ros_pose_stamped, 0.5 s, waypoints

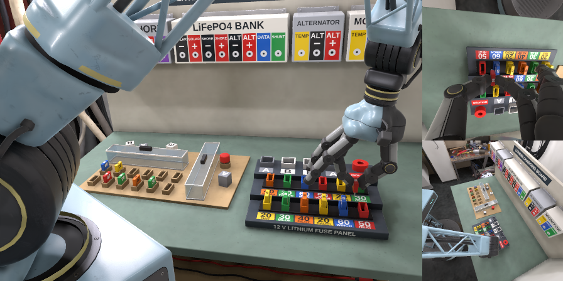R 671 -116 113, -7 12 -99, -51 85 14, 1, tips 0 -13 174, 30 99 175, 0 12 177, -30 94 176. Camera -12 -388 527, 63 66 -41, 70 -71 -6
pose: {position: {x: 0.6711, y: -0.1162, z: 0.1133}, orientation: {x: 0.264, y: -0.962, z: -0.066, w: 0.018}}
gripper: {position: 0.0013}
thumb: {thumb_x: 0.0000, thumb_y: -0.0128, thumb_z: 0.1741}
index: {index_x: 0.0303, index_y: 0.0986, index_z: 0.1753}
middle: {middle_x: 0.0000, middle_y: 0.0119, middle_z: 0.1768}
ring: {ring_x: -0.0303, ring_y: 0.0945, ring_z: 0.1761}

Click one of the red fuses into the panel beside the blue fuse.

pose: {position: {x: 0.6739, y: -0.1248, z: 0.1053}, orientation: {x: 0.264, y: -0.962, z: -0.063, w: 0.018}}
gripper: {position: 0.0000}
thumb: {thumb_x: 0.0000, thumb_y: 0.0203, thumb_z: 0.1538}
index: {index_x: 0.0303, index_y: 0.0985, index_z: 0.1753}
middle: {middle_x: 0.0000, middle_y: -0.0379, middle_z: 0.1395}
ring: {ring_x: -0.0303, ring_y: 0.0944, ring_z: 0.1761}
